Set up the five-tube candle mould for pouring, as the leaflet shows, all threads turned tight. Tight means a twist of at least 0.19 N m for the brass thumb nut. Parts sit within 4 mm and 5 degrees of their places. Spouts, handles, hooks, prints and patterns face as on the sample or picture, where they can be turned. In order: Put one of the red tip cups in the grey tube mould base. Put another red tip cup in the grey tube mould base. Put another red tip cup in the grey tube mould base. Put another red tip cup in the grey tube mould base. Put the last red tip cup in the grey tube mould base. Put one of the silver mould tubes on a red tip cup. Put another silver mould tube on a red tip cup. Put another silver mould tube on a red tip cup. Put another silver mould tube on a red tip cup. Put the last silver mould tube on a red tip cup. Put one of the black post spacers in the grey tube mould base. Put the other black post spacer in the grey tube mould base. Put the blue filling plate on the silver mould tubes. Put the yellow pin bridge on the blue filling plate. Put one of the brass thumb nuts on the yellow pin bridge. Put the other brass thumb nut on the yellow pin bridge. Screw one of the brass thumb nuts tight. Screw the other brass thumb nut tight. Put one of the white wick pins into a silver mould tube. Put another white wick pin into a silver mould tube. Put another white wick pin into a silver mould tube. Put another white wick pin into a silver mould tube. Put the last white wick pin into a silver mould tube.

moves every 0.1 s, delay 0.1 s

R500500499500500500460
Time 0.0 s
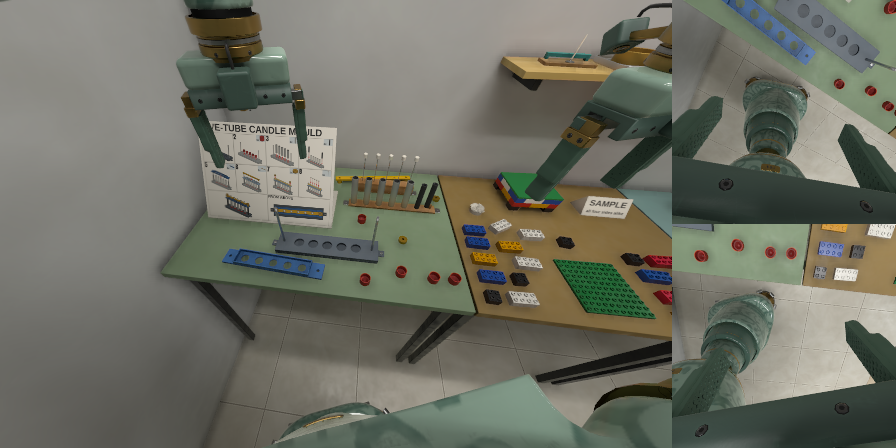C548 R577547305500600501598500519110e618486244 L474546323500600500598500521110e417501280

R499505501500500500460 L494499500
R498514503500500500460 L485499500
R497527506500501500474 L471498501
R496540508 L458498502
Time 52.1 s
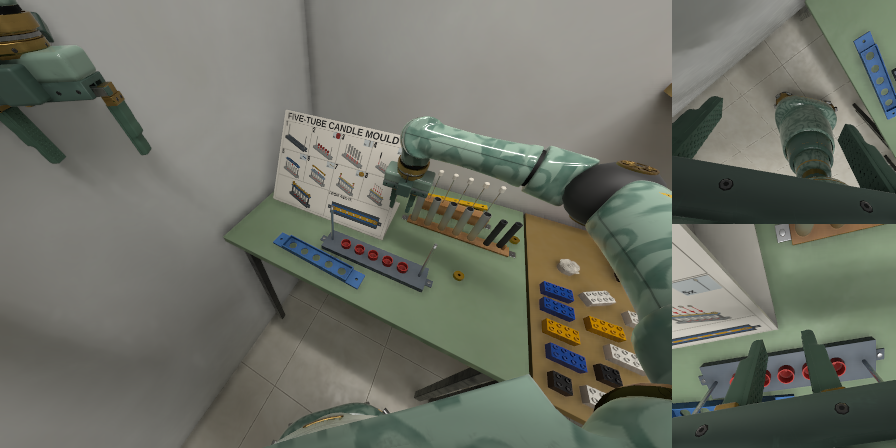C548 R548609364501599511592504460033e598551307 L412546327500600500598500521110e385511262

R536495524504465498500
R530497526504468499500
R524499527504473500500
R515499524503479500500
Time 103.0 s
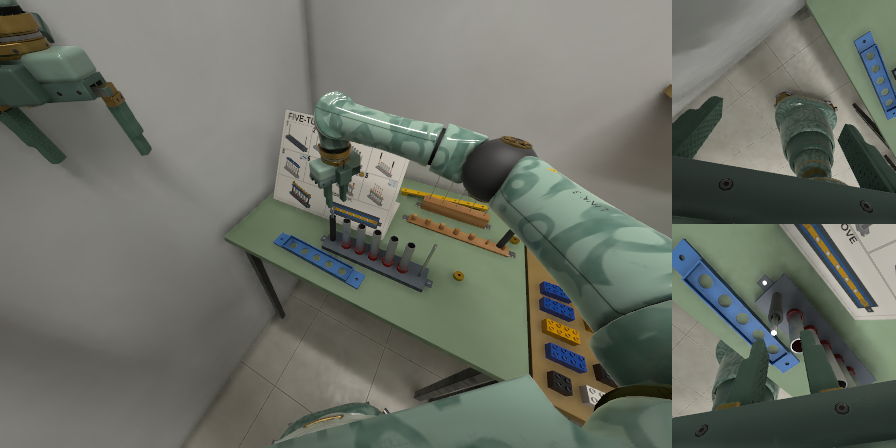C548 R503598358500600500586500551031e561548317 L412546327500600500598500521110e385511262

R553503498500503500500
R555506498500503500500
R555506498499503500500
R555506498499503500500
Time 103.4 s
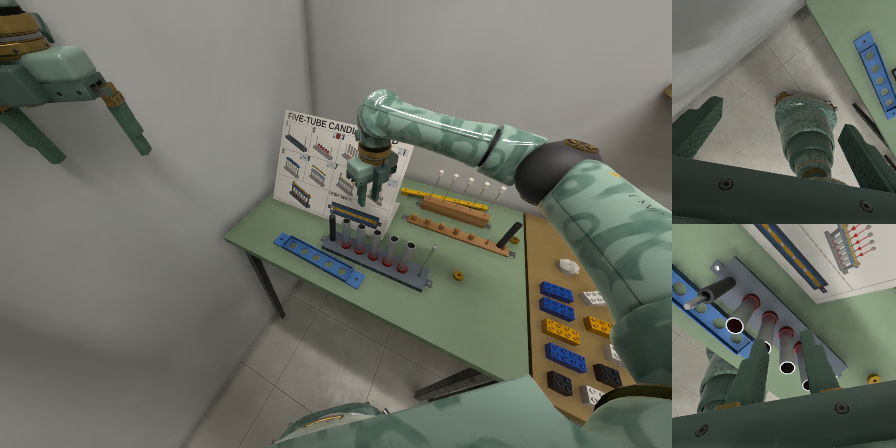C548 R525599357500600500588500548031e580548315 L412546327500600500598500521110e385511262

R554505498499503500500
R554505497500503499500
R554505497500503499500
R554505498499503500500
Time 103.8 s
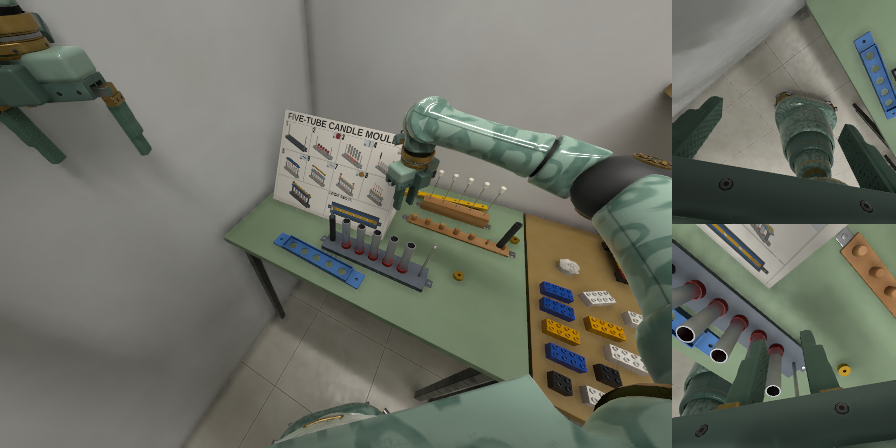C548 R551602356500600500590500543031e602549305 L412546327500600500598500521110e385511262

R554505498499503500500
R554505498500503500500
R554505497500504500500
R554505497500504500500
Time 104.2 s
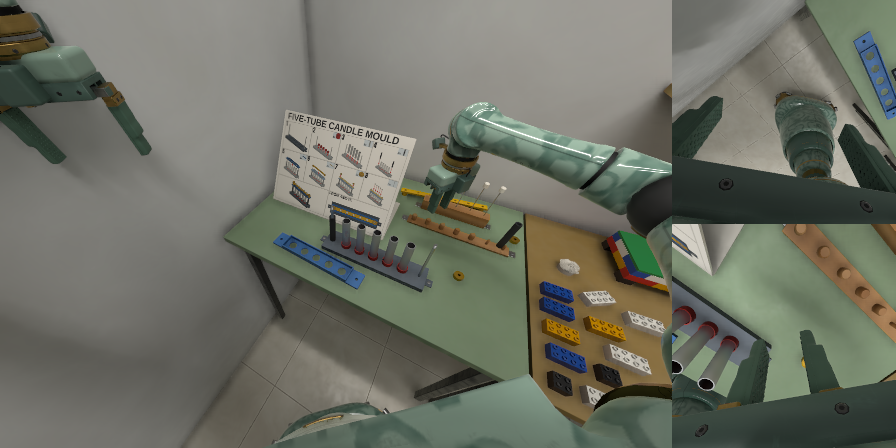C548 R574604355499600500592501539031e614549295 L412546327500600500598500521110e385511262

R553505497500503499500
R553505498500503499500
R554505498500503500500
R554505498500503500500
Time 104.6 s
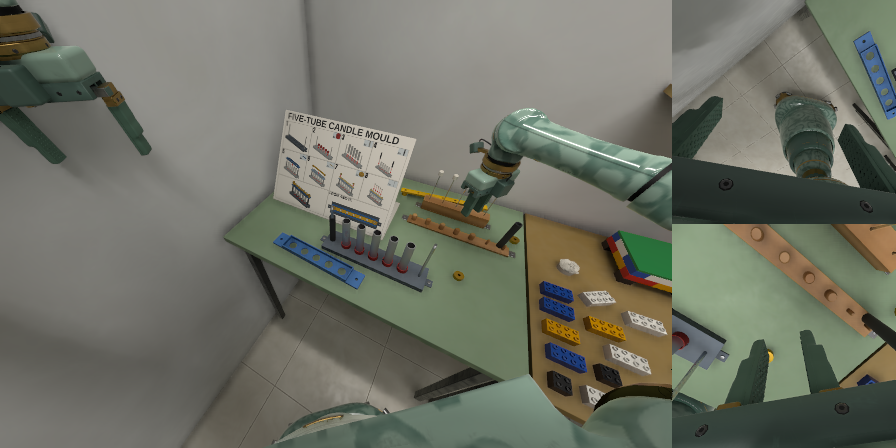C548 R595606355500600500594500535031e620548289 L412546327500600500598500521110e385511262

R553504497500503500500
R551504497500503500500
R547504497500503500500
R540503498
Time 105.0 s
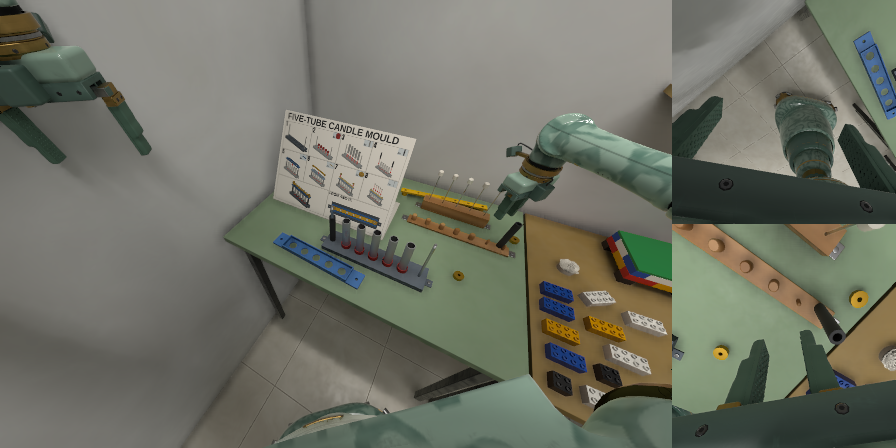C548 R617608354499600500595501531031e625548283 L412546327500600500598500521110e385511262

R530502498500502499500
R520501499
R511500500
hold
